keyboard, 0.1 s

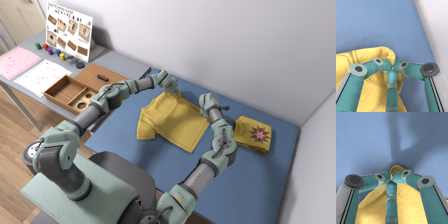R 248 981 727, 21 91 35, -46 41 -79, 2, tips 0 -10 143, 7 4 143, -7 3 143. L 51 965 913, 28 83 48, 41 -56 72, 3, tips 0 10 143, 7 -4 143, -8 -4 143. Base. Camera 1016, 1 79 61, 100 -1 0

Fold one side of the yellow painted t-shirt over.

R> r1 z11 L> a1 r5 s2 z11
